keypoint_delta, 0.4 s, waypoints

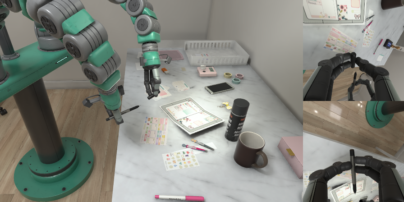R -122 503 615, 4 96 27, -47 -22 86, 2, tips 0 -11 128, 12 8 130, -12 8 130. L 14 460 707, 10 85 -52, 33 -52 -78, 6, tips 0 11 145, 12 -13 146, -12 -12 146. Camera 1364, 0 58 82, 100 -1 0

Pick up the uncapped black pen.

R514494519496497511498498502t500515489i500485491m500485491 L500500500498503505502497495t500484492i500513495m500513494
